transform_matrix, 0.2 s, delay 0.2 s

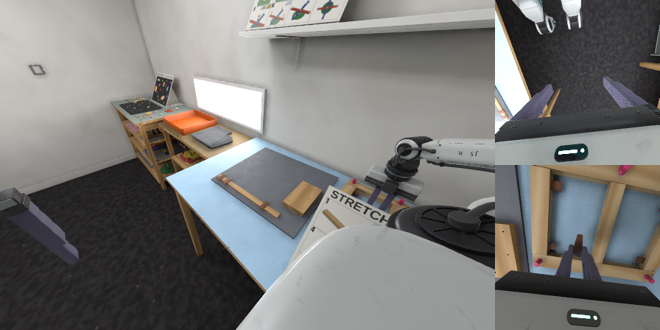R 92 -655 877, 0 0 -100, -100 1 0, 21. L 426 113 1088, 0 0 -100, 0 100 0, 128. Base. Head -45 35. Camera 132 -62 1354, 58 -58 -57, -71 -71 0
right matrix: -0.010 -1.000 0.004 0.092 -1.000 0.010 0.001 -0.655 -0.001 -0.004 -1.000 0.877; gripper: 0.021
left matrix: -1.000 0.000 0.001 0.426 0.000 1.000 -0.001 0.113 -0.001 -0.001 -1.000 1.088; gripper: 0.128
base: 0.000 0.000 0.000
head: -0.784 0.611

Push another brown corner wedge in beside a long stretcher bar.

right matrix: -0.022 -1.000 0.000 -0.007 -1.000 0.022 -0.005 -0.712 0.005 0.000 -1.000 0.878; gripper: 0.000
left matrix: -1.000 0.000 0.001 0.426 0.000 1.000 0.000 0.113 -0.001 0.000 -1.000 1.087
head: -0.783 0.611
